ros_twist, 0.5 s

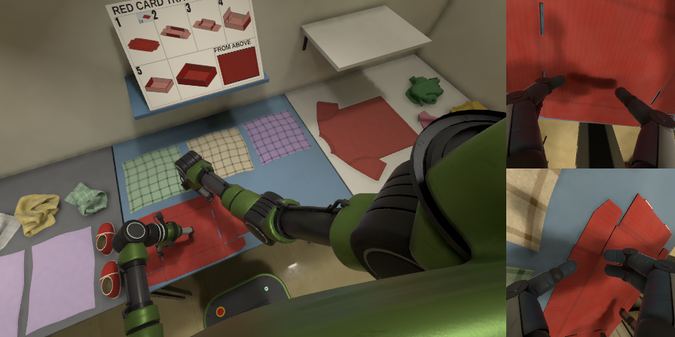R 536 -14 28, -32 -20 -93, -79 -49 37, 34, tips 0 -26 129, 12 25 130, -12 25 130. L 398 133 42, 1 -5 -100, 7 -100 5, 86, tips 0 45 144, 12 -43 145, -12 -72 146. Base. Camera 94 -27 939, 46 -21 -86, -41 -91 0

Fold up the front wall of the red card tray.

right_twist: {linear: {x: 0.027, y: 0.034, z: 0.001}, angular: {x: 0.05, y: -0.06, z: 0.11}}
right_gripper: {position: 0.034}
right_thumb: {thumb_x: 0.000, thumb_y: 0.000, thumb_z: 0.000}
right_index: {index_x: 0.000, index_y: 0.000, index_z: 0.000}
right_middle: {middle_x: 0.000, middle_y: 0.000, middle_z: 0.000}
left_twist: {linear: {x: -0.068, y: -0.001, z: 0.027}, angular: {x: -0.15, y: -0.03, z: 0.39}}
left_gripper: {position: 0.057}
left_thumb: {thumb_x: 0.000, thumb_y: -0.020, thumb_z: -0.021}
left_index: {index_x: 0.000, index_y: 0.020, index_z: -0.019}
left_middle: {middle_x: 0.000, middle_y: 0.016, middle_z: 0.000}
cmd_vel: {linear: {x: 0.000, y: 0.000}, angular: {z: 0.000}}
